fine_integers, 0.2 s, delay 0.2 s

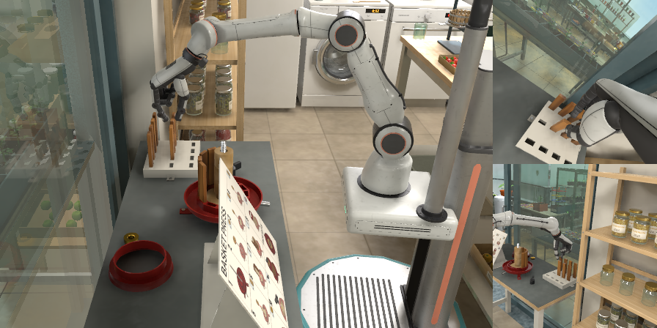R 760 -23 184, -5 0 -100, 99 14 -5, 7, tips 21 46 176, 22 87 178, 9 62 106, -14 57 94, -30 56 84. Base. Camera 389 1469 870, 7 -87 -49, -99 -10 2
76040,-2270,18417,-20330,-23471,555,712,2102,4604,17640,2241,8709,17776,897,6183,10557,-1379,5704,9407,-3014,5553,8444,0,0,0

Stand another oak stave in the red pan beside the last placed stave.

76179,-2375,17706,-20440,-23479,487,722,2087,4586,17641,2213,8621,17765,884,6166,10552,-1388,5712,9354,-2980,5546,8452,1,3,-1
